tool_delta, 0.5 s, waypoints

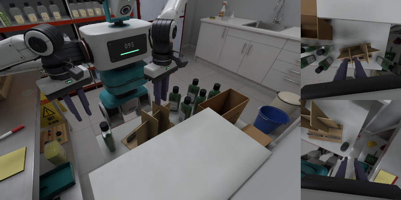R -252 352 335, 0 100 0, -67 0 -74, 26. L 35 359 419, 0 100 0, -71 0 -70, 26. Base. Camera 586, -1 65 76, 100 2 0

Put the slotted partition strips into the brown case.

R500500500 L501520498500500562500 B500500500
